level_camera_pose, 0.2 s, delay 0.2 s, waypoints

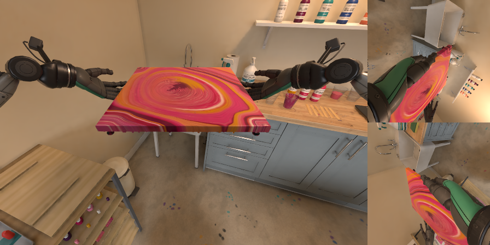R 190 173 475, -84 -14 52, 11 90 43, 15, tips 69 88 87, 30 114 118, 5 122 125, -19 114 119, -43 98 103. L -191 173 478, 86 -13 50, 11 -89 -43, 16, tips 69 -87 87, 30 -114 118, 5 -122 125, -19 -115 119, -43 -97 103. Base. Head 0 38. Camera 665, 0 62 79, 100 0 0
R548543369416486552511590543015t500500500i500500500m500500500r500500500l500500500 L452543369586487550511411457016t500500500i500500500m500500500r500500500l500500500 B500500500 E500500

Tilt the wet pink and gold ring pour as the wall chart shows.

R547543369416486552511590543014i500499500m501498501l501499501 L452543369586487550511411457015m502503501r499499500l501501500 B519500499 E497500
